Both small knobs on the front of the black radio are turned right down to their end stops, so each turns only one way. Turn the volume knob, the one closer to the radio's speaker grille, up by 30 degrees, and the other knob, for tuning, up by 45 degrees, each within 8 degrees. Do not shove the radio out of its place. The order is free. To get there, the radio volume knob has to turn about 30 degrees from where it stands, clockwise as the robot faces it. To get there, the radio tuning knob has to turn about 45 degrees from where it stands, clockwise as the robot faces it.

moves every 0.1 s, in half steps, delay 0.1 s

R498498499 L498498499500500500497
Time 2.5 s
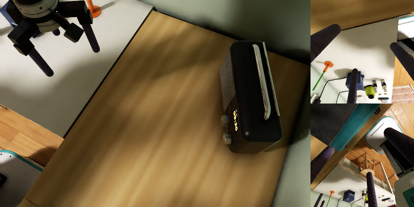C565 R399591213500600500454500411116e341513135 L446610332500600500454500411116e383481293

L512502491501502496500
L535510482505506487492
L557518470508512480500
L575524460511516475494
L583526458512516471500
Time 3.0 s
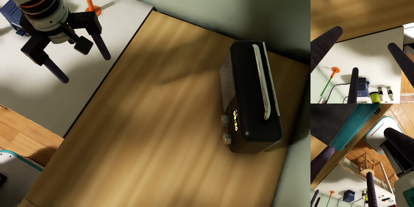C565 R399591213500600500454500411116e341513135 L456614327511599504449509415102e385482292

L581526459511516469494
L577524462509518469500
L574524464509518469494
R496498501 L572522465511516467500
L570520465511516467494
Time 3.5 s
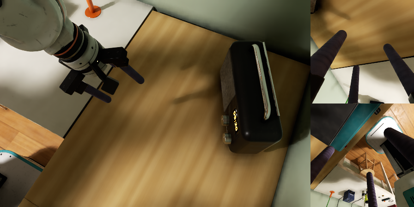C565 R399591213500600500454500411116e341513135 L479622317538592510441532426089e393487292

L567520468511518469500
L563520471511518469495
L557518472511518469500e542538541
L554518475511518469494e545544543
L552516478511518467500
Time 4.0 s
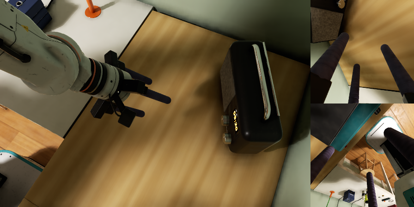C565 R399591213500600500454500411116e341513135 L497628309564576511443556441073e403495300

L550516478509518467494
L547514481509516469500
L543514482511516469494
L539512483511518469500
L536512486511518469494
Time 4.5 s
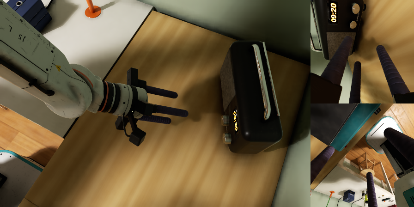C565 R399591213500600500454500411116e341513135 L511634304584554506454577456060e415508305

L532512488511518469500e541566499
L529510491511518469496e538570495
L523510495510518471500
L517508494508516473500
L511504495507512478500
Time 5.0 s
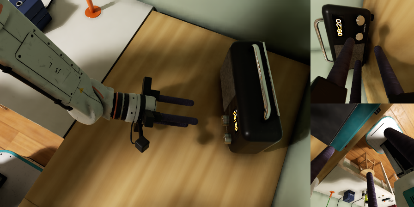C565 R399591213500600500454500411116e341513135 L520638301595529495471591471050e424524304

L507502496505508485500
L502498500502504491500
L498498499501502496497
L498496499500500498497
L498496500500500500497
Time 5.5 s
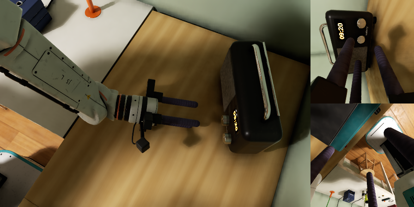C565 R399591213500600500454500411116e341513135 L521639301598520491478595475050e428532302

hold
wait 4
L496496499
L493494497
hold
hold
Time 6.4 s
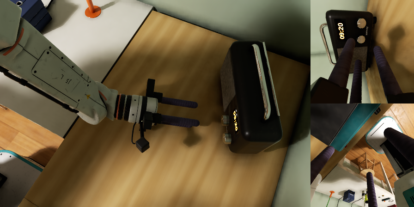C565 R399591213500600500454500411116e341513135 L521638301598520491478594475047e428532301

hold
L518504498500500500487
L540512497
L555514498
L561508496
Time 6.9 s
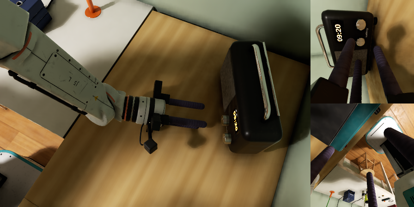C565 R399591213500600500454500411116e341513135 L527640300598520491478594475042e429535301

L551502497e508530506
L536498498
L520496499
L510496498
L504496499
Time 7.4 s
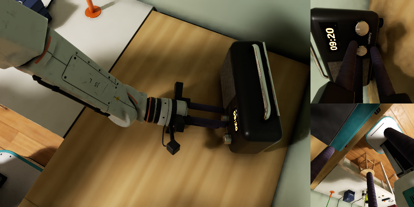C565 R399591213500600500454500411116e340513135 L539642300598520491478594475034e430541302

hold
L498496499
L498496499500500500485
hold
hold
hold
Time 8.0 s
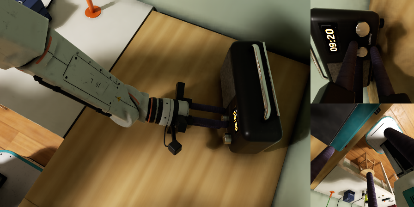C565 R399591213500600500454500411116e341513135 L540641300598520491478594475027e430542302

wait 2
L496498499502500500500
L496498499510500498490
L496498499518500498500
L496498499525500500500
L496498499531500499500
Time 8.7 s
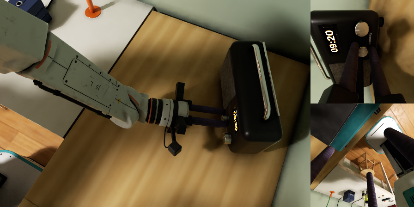C565 R399591213500600500454500411116e341513135 L540641300598520492479596482026e431542299

L496498499533500499500
L496498499533500499500
L496498499533500499500
L496496501531500499500e499508467
L496496499527500500500
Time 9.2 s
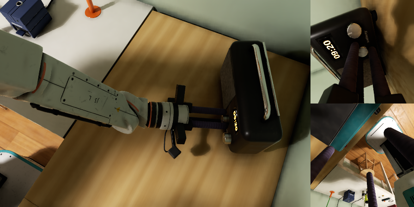C565 R399591213500600500454500411116e341513135 L540641300598520499480597512026e430542288

L496496499520500499510
L498496499510500500509
hold
hold
L494496499
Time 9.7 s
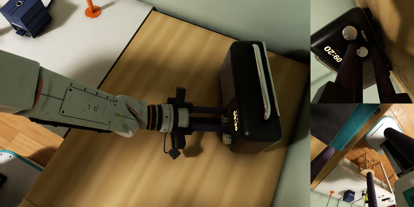C565 R399591213500600500454500411116e341513135 L540641300598520502481595526035e430543283

L484498500492500502500
L473498500484500502500
L468496495476500502500
L467496489470500503500
L473496480468500503500e500484535
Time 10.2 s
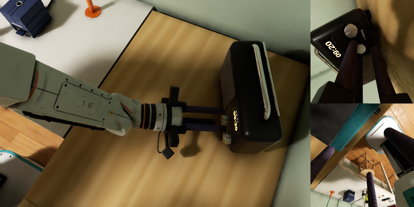C565 R399591213500600500454500411116e341513135 L535641300598521499479597515035e430540286

L478496474468500503500
L485498469468502503500
L490498467468502503500
L497496470468502503500
L502496473468502503500
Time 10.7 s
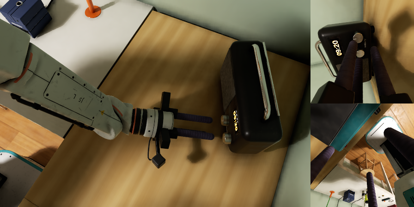C565 R399591213500600500454500411116e341513135 L530641292597523492476596485035e429536294

L504496483472500502500
L506496490480500503500
L503498497490502502500
hold
L498496499500500500500
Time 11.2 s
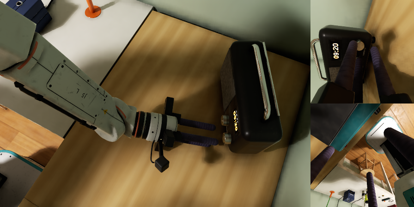C565 R399591213500600500454500411116e341513135 L532641288596523487474590464035e429537300

hold
hold
L510498500
L522498499e506520507
L524498498
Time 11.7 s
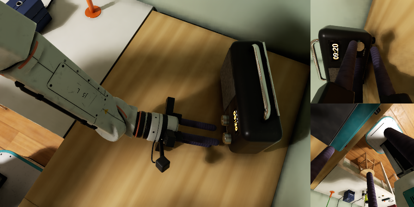C565 R399591213500600500454500411116e341513135 L533641288596523487474590464035e429537300

L520496499
L512494497
L505496497
hold
hold
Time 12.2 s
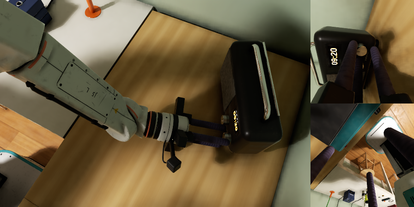C565 R399591213500600500454500411116e341513135 L539642288596523487474590464035e430540301

L498496500500500500485
hold
hold
hold
hold
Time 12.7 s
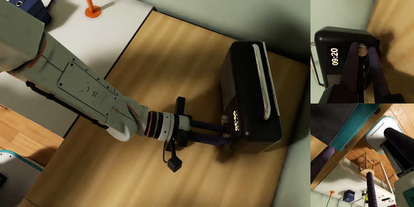C565 R399591213500600500454500411116e341513135 L539641288596523487474590464025e430540301

hold
L498500499502500500492
L498500499508500500500
L498500499518500500500
L496500499526500498500
L498500499531502499500
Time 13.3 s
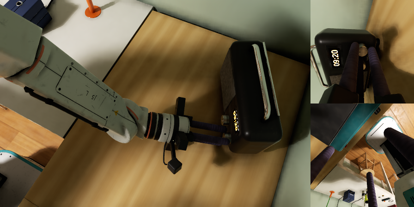C565 R399591213500600500454500411116e341513135 L539641288597524490474593473025e430539298

L498500499533502499500
L498500499533500499500
L498500499533500499500
L498500499533500499500
L498500499533500499500e495508462
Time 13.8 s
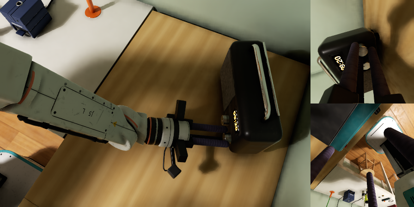C565 R399591213500600500454500411116e341513135 L539641288597524497476597502025e429539286

L498500499533502499500
L498498500533502499500
L498498500533500499500
L498498500527500500500
L498498499520500499510
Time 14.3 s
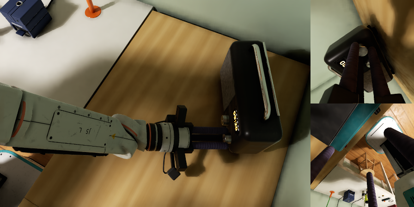C565 R399591213500600500454500411116e341513135 L539641288597523505476592531024e428541274

L498498499510500500507
hold
hold
L496496499
L484496502
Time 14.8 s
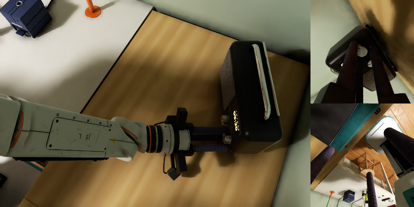C565 R399591213500600500454500411116e341513135 L539642288597523506476590537032e427542270

L469494501
L456490504489500498500
L445484511475500500540e498466525
L436472525467500501540e498452546
L432464534466502502540e494444553
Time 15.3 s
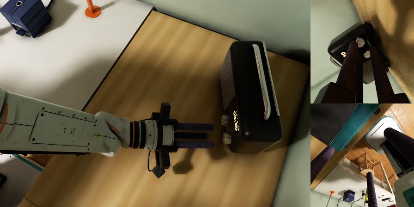C565 R399591213500600500454500411116e341513135 L528639290597524503476594526033e426537272

L441462536471502500540e493450551
L456466533478500501540
L475480518488500501540
L491494504496500499540
L500496498500500498526
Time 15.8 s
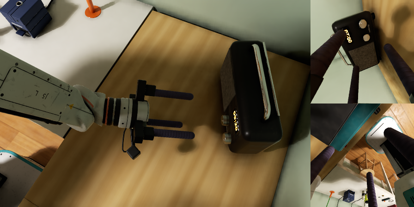C565 R399591213500600500454500411116e341513135 L516632298597525498475597506105e424524283

hold
hold
L496496501
hold
hold
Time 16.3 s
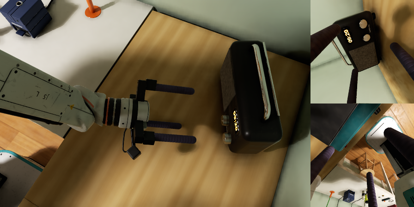C565 R399591213500600500454500411116e341513135 L516632298597524498476597506116e424524283

hold
hold
hold
hold
hold
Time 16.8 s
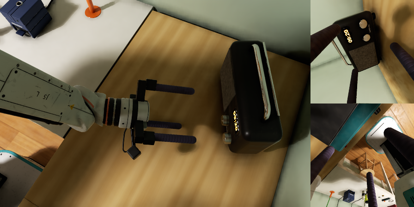C565 R399591213500600500454500411116e341513135 L517632298597525498476597506116e424524283

hold
hold
hold
hold
hold
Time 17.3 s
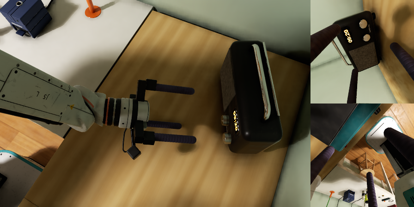C565 R399591213500600500454500411116e341513135 L517632298597525498476597506116e424524283

done
